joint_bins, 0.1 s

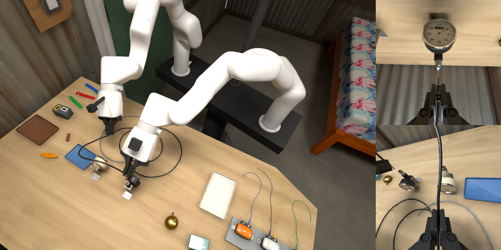R joints -4 25 20 105 66 13 -64, 725 -169 936, 60 47 -65, 35 -88 -31, 4. L joints 50 50 -36 74 -24 23 -112, 796 31 955, 78 17 -60, -23 97 -1, 7. Camera 923 318 1637, -49 -30 -82, -62 78 9

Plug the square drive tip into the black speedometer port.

128 128 129 128 130 127 126 0 128 128 127 128 127 127 129 0
